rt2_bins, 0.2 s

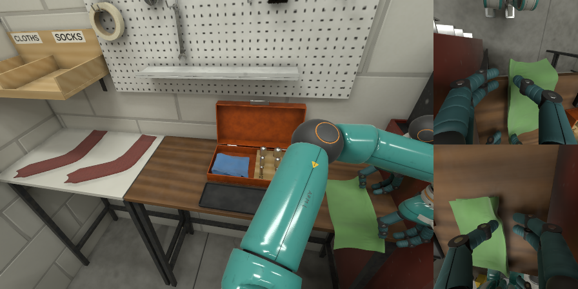R 551 -130 31, 7 21 -97, -5 -97 -22, 23, tips 0 -21 145, 12 20 146, -12 19 146. L 383 -127 27, 0 21 -98, 7 98 21, 23, tips 0 21 146, 12 -19 147, -12 -19 147. Base. Camera 8 232 596, 78 17 -61, 16 -98 -7

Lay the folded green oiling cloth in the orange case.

0 128 124 138 128 128 128 203 128 127 128 128 128 128 128 129 128 128 124 138 128 128 128 203 128 129 128 128 127 128 128 127 128 128 128 128
